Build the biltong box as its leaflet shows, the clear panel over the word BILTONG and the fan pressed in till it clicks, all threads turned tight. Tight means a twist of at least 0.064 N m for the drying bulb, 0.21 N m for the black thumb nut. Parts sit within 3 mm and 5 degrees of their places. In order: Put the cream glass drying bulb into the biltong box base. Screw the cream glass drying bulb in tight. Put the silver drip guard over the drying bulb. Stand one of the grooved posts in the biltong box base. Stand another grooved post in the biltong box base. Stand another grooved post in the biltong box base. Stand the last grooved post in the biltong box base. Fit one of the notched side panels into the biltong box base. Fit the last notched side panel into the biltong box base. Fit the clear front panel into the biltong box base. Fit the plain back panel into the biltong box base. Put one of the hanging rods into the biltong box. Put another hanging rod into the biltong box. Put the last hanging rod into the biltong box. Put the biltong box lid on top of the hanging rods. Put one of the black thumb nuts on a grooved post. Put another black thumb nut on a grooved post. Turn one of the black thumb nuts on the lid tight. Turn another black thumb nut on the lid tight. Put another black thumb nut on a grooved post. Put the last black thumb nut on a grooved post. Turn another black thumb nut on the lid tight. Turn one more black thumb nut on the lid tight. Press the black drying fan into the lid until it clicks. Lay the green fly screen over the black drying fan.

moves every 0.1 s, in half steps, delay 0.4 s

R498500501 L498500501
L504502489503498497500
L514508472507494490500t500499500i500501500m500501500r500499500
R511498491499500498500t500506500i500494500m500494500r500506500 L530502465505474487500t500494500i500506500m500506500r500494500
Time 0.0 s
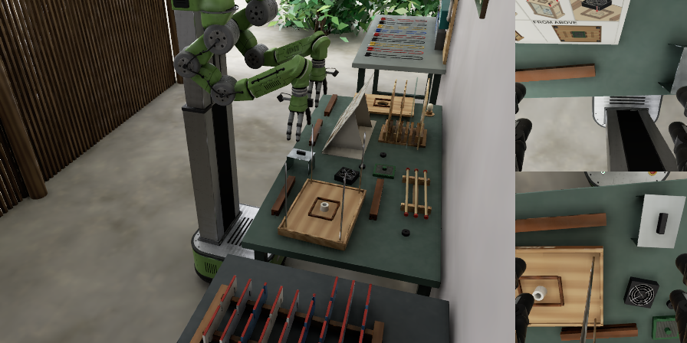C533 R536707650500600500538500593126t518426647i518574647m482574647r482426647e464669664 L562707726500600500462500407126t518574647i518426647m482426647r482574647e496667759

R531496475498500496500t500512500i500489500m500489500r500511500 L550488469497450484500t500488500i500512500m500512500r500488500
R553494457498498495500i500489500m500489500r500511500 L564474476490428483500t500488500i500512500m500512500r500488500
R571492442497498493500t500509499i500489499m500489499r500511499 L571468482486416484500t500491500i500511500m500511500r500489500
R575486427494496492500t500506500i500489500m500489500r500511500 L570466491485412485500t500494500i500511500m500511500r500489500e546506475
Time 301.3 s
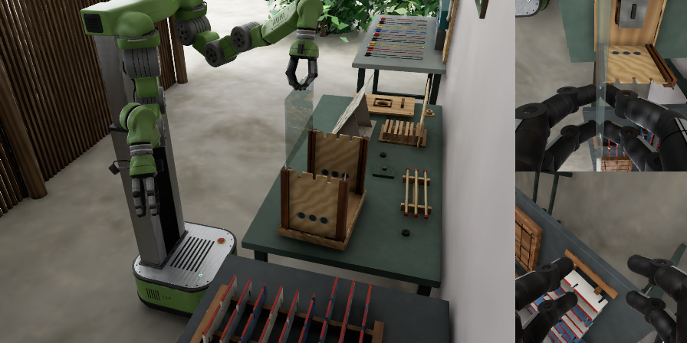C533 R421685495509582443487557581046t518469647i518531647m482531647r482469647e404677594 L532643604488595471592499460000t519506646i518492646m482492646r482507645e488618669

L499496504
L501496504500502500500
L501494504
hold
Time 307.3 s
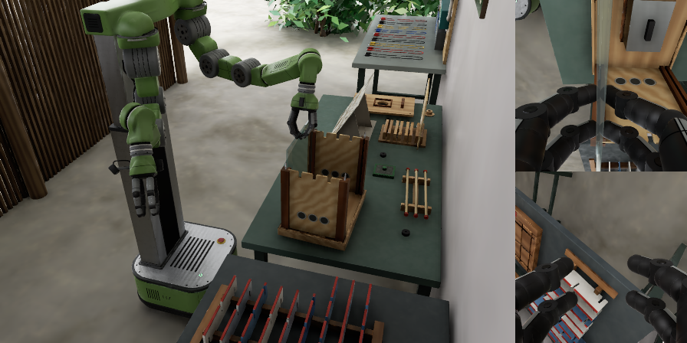C533 R421685495509582443487557581046t518469647i518531647m482531647r482469647e404676594 L533692605487594469592500461000t518506646i518492646m482491646r482506645e485656673

L497522503
L499512502
hold
hold
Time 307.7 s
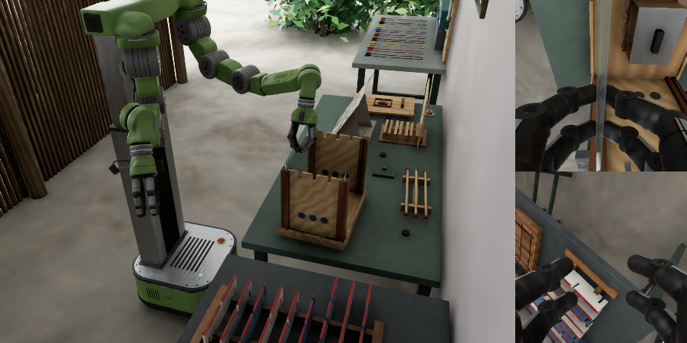C533 R421685495509582443487557581046t518469647i518531647m482531647r482469647e404676594 L533704605487594469592500461000t518506646i518492646m482491646r482506645e484662674

hold
L499498502
Lt501478487i500534478m500534478r500468479
Lt500492496i500513494m500513494r500488494
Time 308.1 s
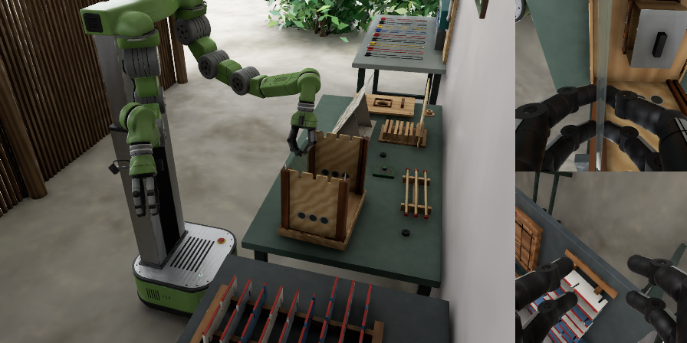C533 R420685495509582443487557581046t518469647i518531647m482531647r482469647e404676594 L533707605487594469592499461000t518506646i518492646m482492645r482506645e484663674

Lt500501500i500500501m500500501r500500501
Li500499500m500499500r500501500
Lt500501500i500499500m500499500r500501500
Lt500502499i500498499m500498499r500501499
Lt500506499i500495499m500495499r500506499
Lt500511500i500489500m500489500r500512500
Lt500509501i500491501m500491501r500511501
Li500495501m500495501r500507501
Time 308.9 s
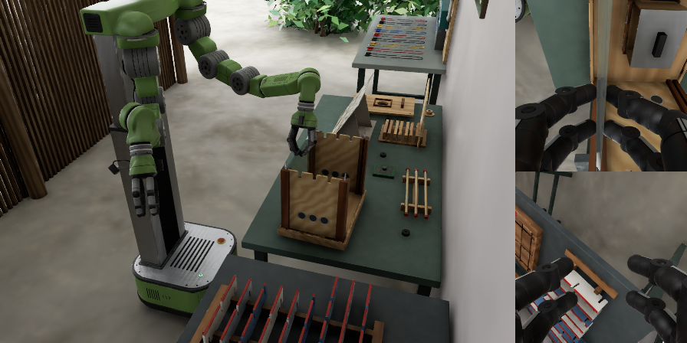C533 R420685495509582443487557581046t518469647i518531647m482531647r482469647e404676594 L533707605487594469592499461004t518509646i518489647m482489646r482509646e484663674

Li500499500
hold
hold
hold
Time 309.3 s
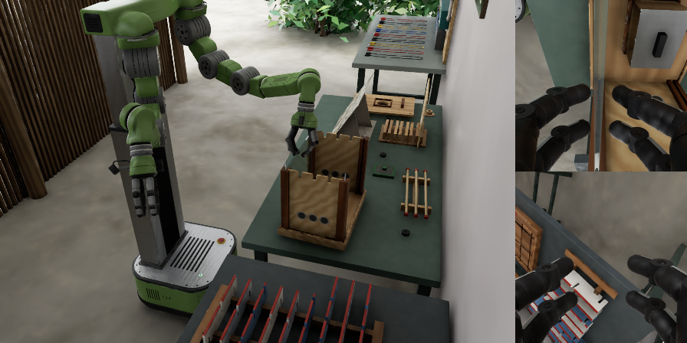C533 R421685495509582443487557581046t518469647i518531647m482531647r482469647e404676594 L533707605487594469592500461021t518518646i518481646m482481646r482518646e484663674

hold
L499496502
hold
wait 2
L499480502
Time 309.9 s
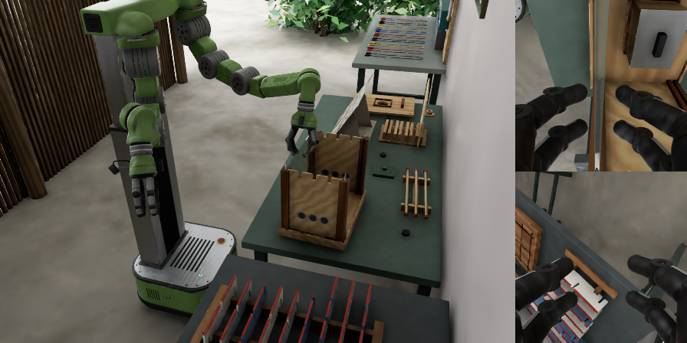C533 R421685495509582443487557581046t518469647i518531647m482531647r482469647e404676594 L533707605487594469592500461024t518520647i518480646m482480647r482520646e484663674

L499456502
L499434502
L497426503
L499432502
L499448502
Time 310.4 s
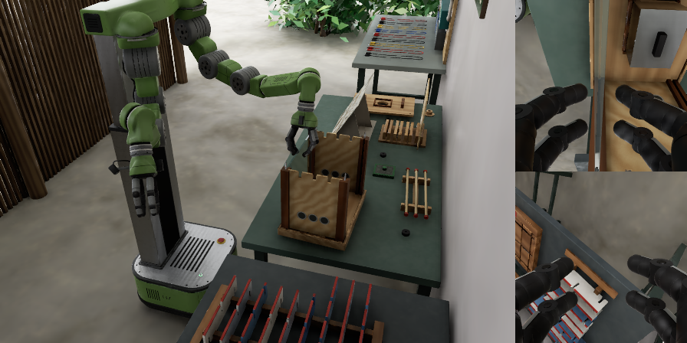C533 R421685495509582443487557581046t518469647i518531647m482531647r482469647e404676594 L533706605487594469592500461024t518520647i518480646m482480647r482520646e484663674

L499472504
hold
hold
hold
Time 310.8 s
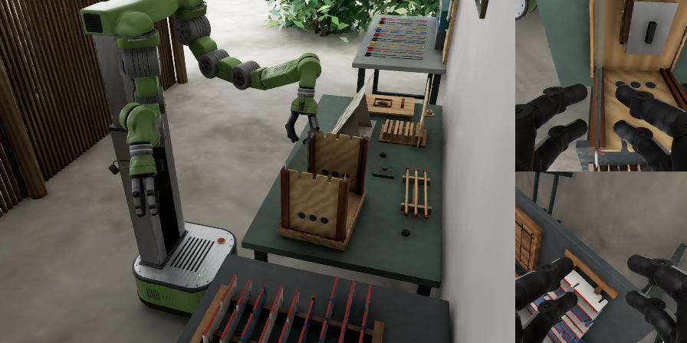C533 R420685495509582443487557581046t518469647i518531647m482531647r482469647e404676594 L533692605487594469592499461024t518520647i518480646m482480647r482520646e485656673

B501502499
B506507494
B513514488
B520523481
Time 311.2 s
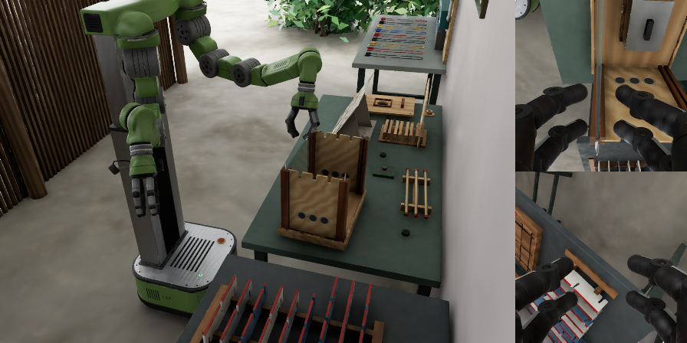C533 R421685495509582443487557581046t518469647i518531647m482531647r482469647e404676594 L533689605487594469592499461024t518520647i518480646m482480647r482520646e486654673

B526530475
B532537469
B537542464
B542547460
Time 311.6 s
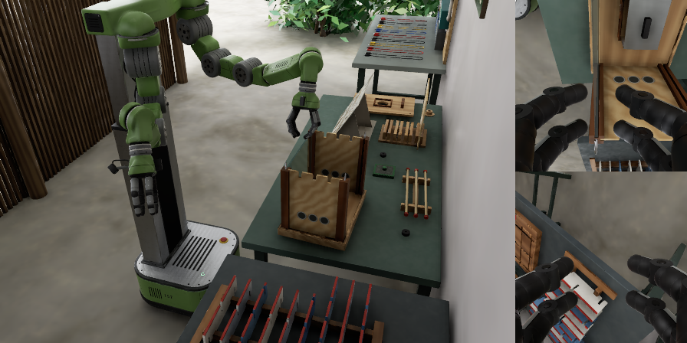C533 R420685496508582443489557581046t518469647i518531647m482531647r482469647e406676595 L535688604487594469591499459024t518520647i518480646m482480647r482520646e489654673

B545549457
B548552455
B548553454
B549553454
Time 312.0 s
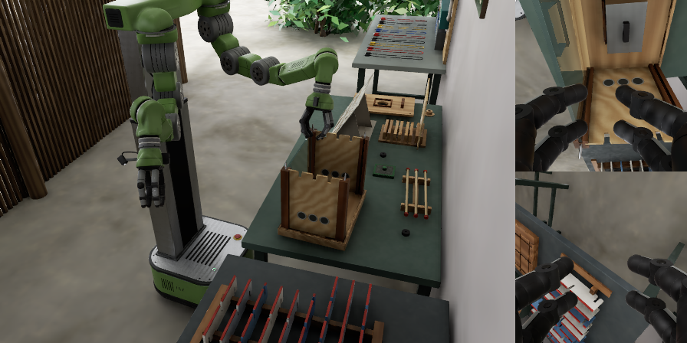C533 R422685506502582443496557582046t518469647i518531647m482531647r482469647e416676604 L547689602484594470587500451024t518520647i518480646m482480647r482520646e505654675

B548552455
B546550456
B542547459
B538542464
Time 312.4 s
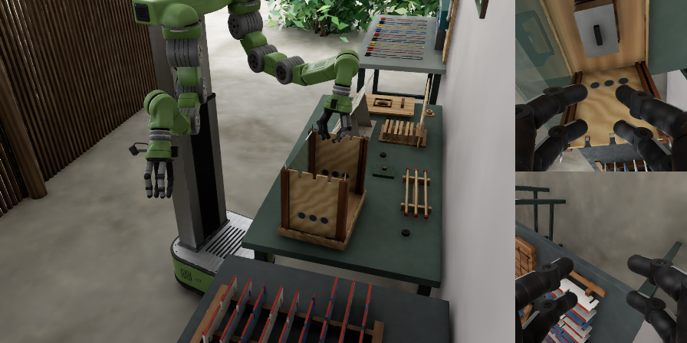C533 R425685517495582443506557582046t518469647i518531647m482531647r482469647e431676615 L561689596480594473580500440024t518520647i518480646m482480647r482520646e528654674

B533537469
B527531474
B520524480
B514516486
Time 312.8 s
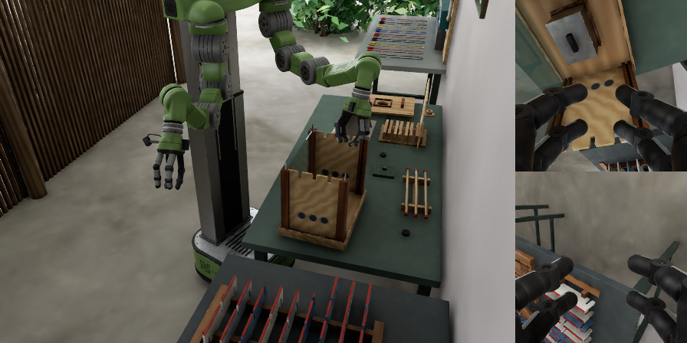C533 R430685527488582444516557580046t518469647i518531647m482531647r482469647e447676624 L574689590477594475572500431024t518520647i518480646m482480647r482520646e551654670

B507508493
hold
hold
hold
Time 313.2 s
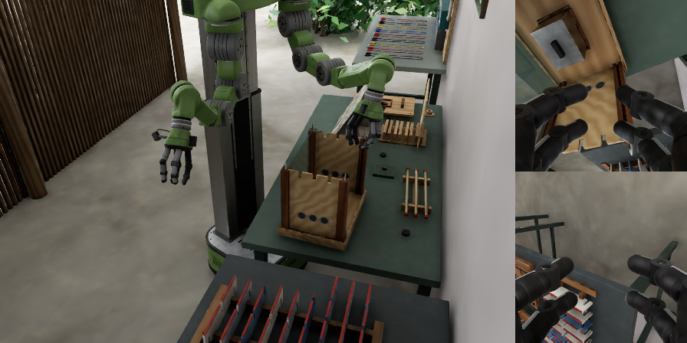C533 R433684533484582445522557579046t518469647i518531647m482531647r482469647e458676629 L582689585475594477567500426024t518520647i518480646m482480647r482520646e565654667

hold
L505500503
hold
hold
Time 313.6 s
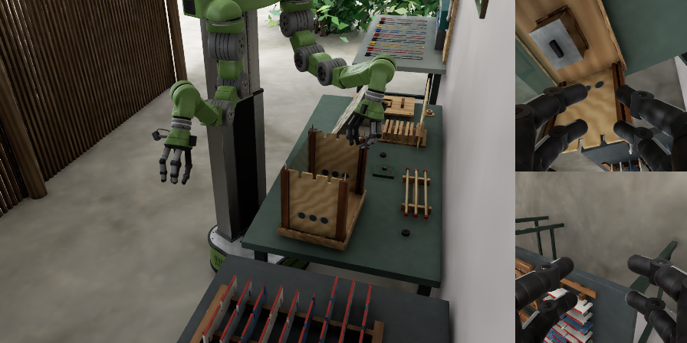C533 R432685534484582445523557579046t518469647i518531647m482531647r482469647e460676630 L581688585475594477566499425024t518520647i518480646m482480647r482520646e567654666

hold
hold
hold
L515496522503486500500
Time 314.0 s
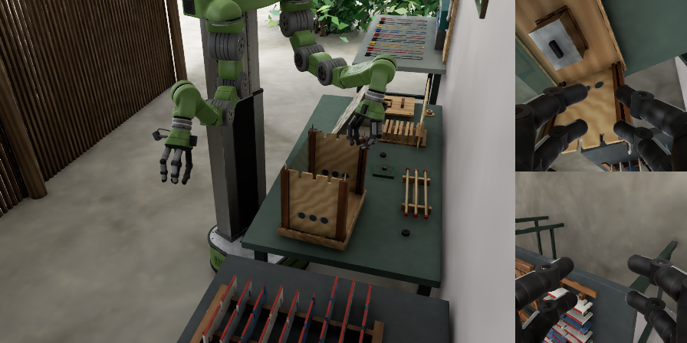C533 R433685533484582445522557579046t518469647i518531647m482531647r482469647e460676630 L582689585475594477566500425024t518520647i518480646m482480647r482520646e567654666

L534494542506470501500t500495498i500507498m500508498r500493498
L551492564510454500500t500498500i500502500m500502500r500498500
L560492580512444499500t500495499i500507498m500507498r500493498
L568490589513436500500t500490497i500514495m500514495r500486495
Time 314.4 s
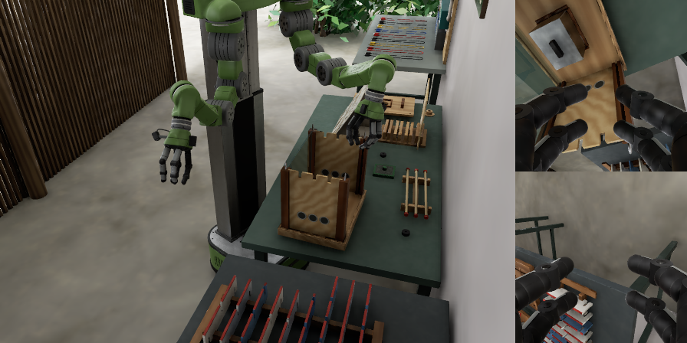C533 R432685533484582445523557579046t518469647i518531647m482531647r482469647e460676630 L581689585475594477567500426024t518520647i518480646m482480647r482520646e567654666

L571490589513434500500t500501501i500498501m500498501r500502501
L574488587513434500500r500505502
L573488585513434500500
L573488585513434500500
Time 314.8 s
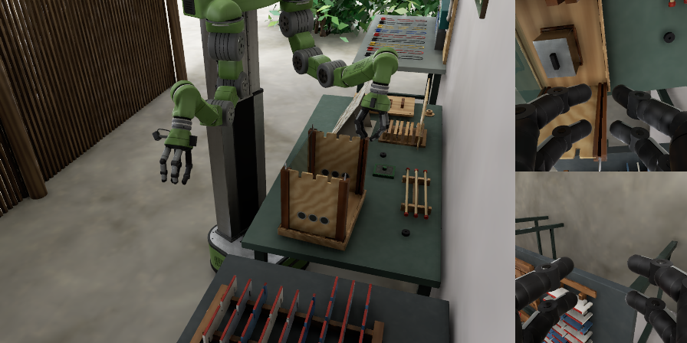C533 R433685534484582445522557579046t518469647i518531647m482531647r482469647e460676630 L593687598484596476588503452015t518516646i518485645m482485645r482515645e569659673

L571488587513434500500t500501500
L572488588511434501500
L574488590510434500500
L574488590509434498500
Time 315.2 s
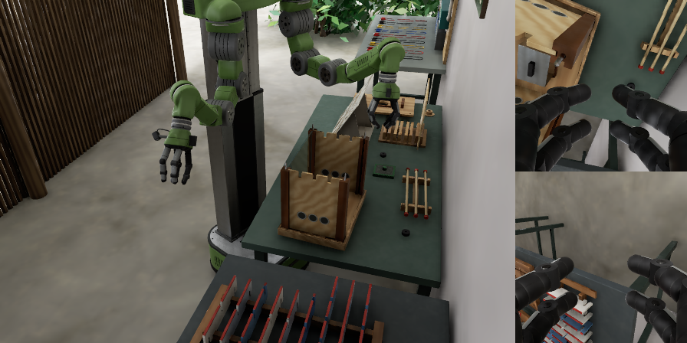C533 R433685533484582445523557579046t518469647i518531647m482531647r482469647e460676630 L608685615494597478600505498019t518517647i518483646m482483647r482517646e572661683

L572490588507434499500
L569492588507434499500
L569494591507436499500
L568494589508436497500
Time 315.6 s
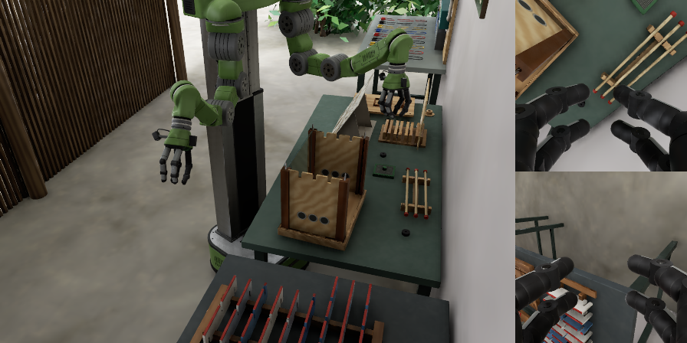C533 R433685534484582445522557579046t518469647i518531647m482531647r482469647e460676629 L623683632503599484590504543020t518518647i518482647m482482647r482518646e575659691

L568496589508436497500
L566498590506438498500
L565502592505438496500
L563504593506438495500
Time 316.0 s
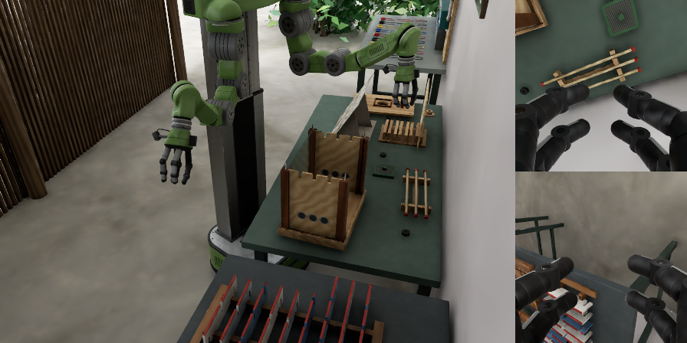C533 R433685533484582445522557579046t518469647i518531647m482531647r482469647e460676629 L638682650509599491561502579020t518518647i518482647m482482647r482518646e579656698

L562506591505440493500
L560508592505442493500
L560510595505442493500
L557514598507442492500
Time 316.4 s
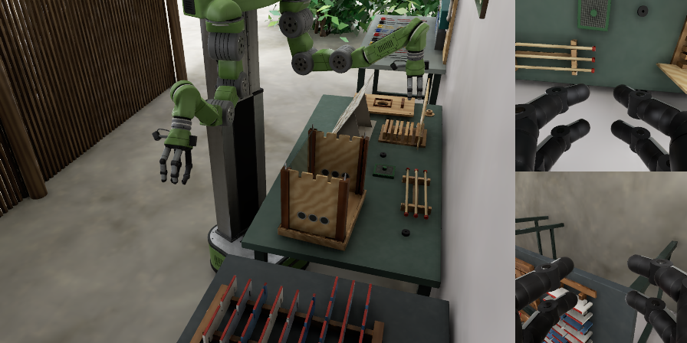C533 R433685534484582445522557579046t518469647i518531647m482531647r482469647e460676629 L652682669512599500520497598020t518518647i518482647m482482647r482518646e585655703

L554518597505444491500
L553520596505446491500
L552520594505446491500
L549524594505448491500
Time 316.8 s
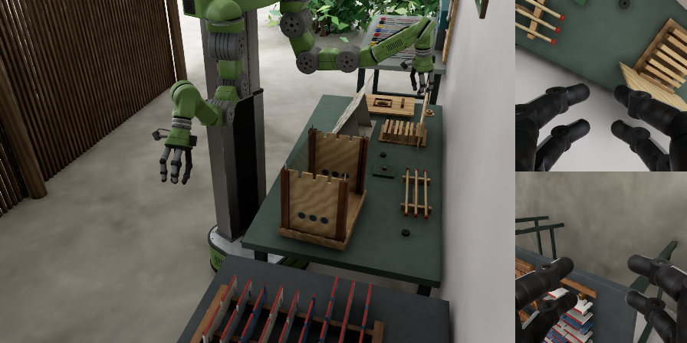C533 R433685534484582445522557579046t518469647i518531647m482531647r482469647e460676629 L663683685514599508483494598020t518518647i518482647m482482647r482518646e592657708

L546526596507450489500
L544530598506450488500
L543532596506452488500
L540534593506454488500
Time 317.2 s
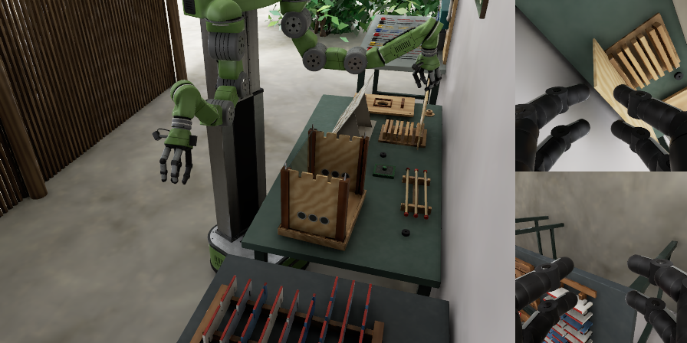C533 R433685534484582445522557579046t518469647i518531647m482531647r482469647e460676629 L676688707514597519442493581020t518518647i518482647m482482647r482518646e600661714

L538530587506458488500
L530524570504466489500
L521516552502476493500
L508508527502488496500
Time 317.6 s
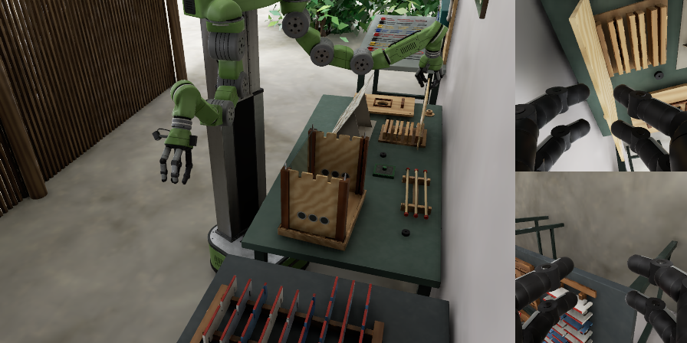C533 R433685534484582445522557579046t518469647i518531647m482531647r482469647e460676629 L686695727512595527417495555020t518518647i518482647m482482647r482518646e607664721

L502502509500496497500
hold
hold
hold
